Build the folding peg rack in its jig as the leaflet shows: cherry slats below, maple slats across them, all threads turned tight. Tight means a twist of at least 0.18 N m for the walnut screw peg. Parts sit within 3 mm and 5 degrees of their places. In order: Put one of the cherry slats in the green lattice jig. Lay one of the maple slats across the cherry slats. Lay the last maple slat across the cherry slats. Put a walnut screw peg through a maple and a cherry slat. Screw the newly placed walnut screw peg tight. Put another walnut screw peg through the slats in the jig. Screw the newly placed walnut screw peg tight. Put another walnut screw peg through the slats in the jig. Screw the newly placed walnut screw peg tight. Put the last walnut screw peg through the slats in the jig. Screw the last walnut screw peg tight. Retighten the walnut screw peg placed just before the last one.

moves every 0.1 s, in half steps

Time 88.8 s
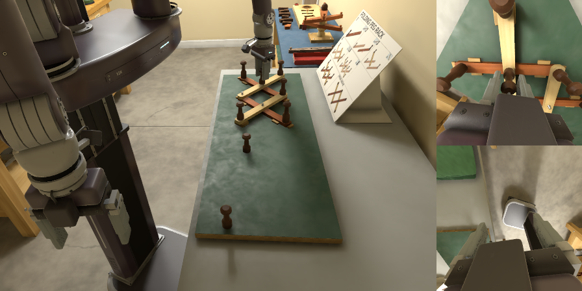C538 R442606326500600501400500495094e436480339 L534642536499600500548500412035e515518522

L496498499500384500500
L498498499501384498500
L500498500501386498500
L498498499500386500500
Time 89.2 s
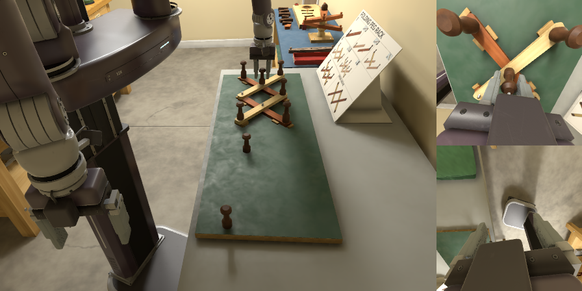C538 R442606326500600501400500495094e436480339 L534642536499600500598501482035e515518522

L498498499500384500500
L498498499501384498500
L498498499501384498500
L498498499500384500500
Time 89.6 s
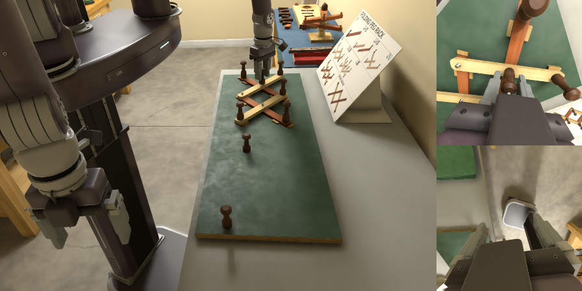C538 R442606326500600501400500495094e436480339 L534642536500600500569500573035e515518522

L498498499500386500500
L498498499500386500500
L498498499500384500500
L498498499500392500500
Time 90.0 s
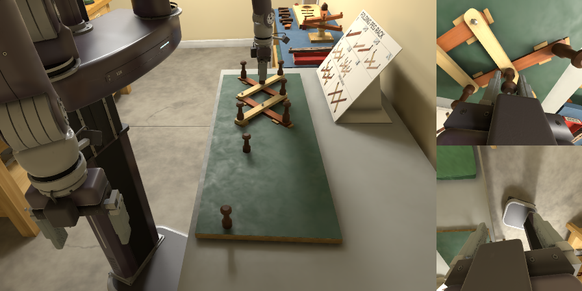C538 R442606326500600501400500495094e436480339 L534642536499600499488501599035e515519522

L498498499500434500500
L498498499500478500500
hold
hold
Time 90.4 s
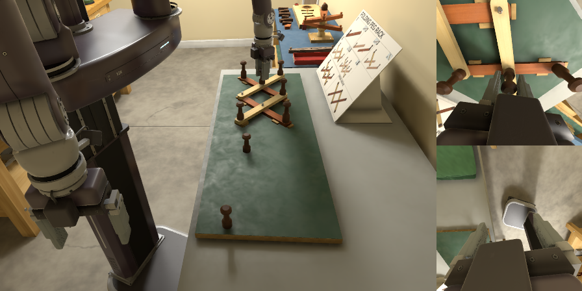C538 R442606326500600501400500495094e436480339 L534642536499600499459501591035e515519522

L496498499500550500465
L496498499500598500500
L498498499501614498500
L498498499501616498500
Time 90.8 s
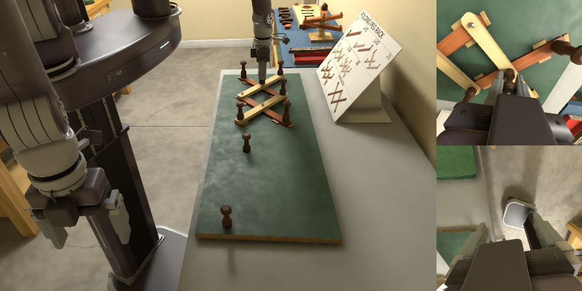C538 R442606326500600501400500495094e436480339 L534642536499600499516501599026e515519522

L498498499500618500500
L499498498500618500500
L499498498500616500500
L499498498500616500500
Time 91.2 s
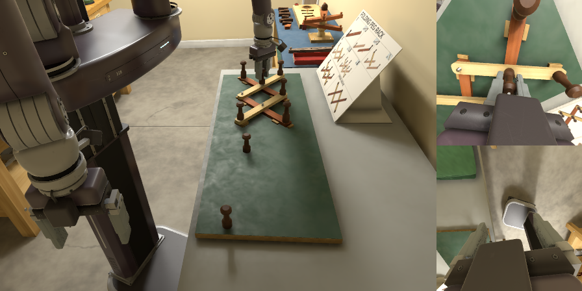C538 R442606327500600500400500495094e436480339 L534642536499600499587501549026e515519521

L499498498500616500500
L499498498500616500500
L499498498500616500500
L499498498500616500500
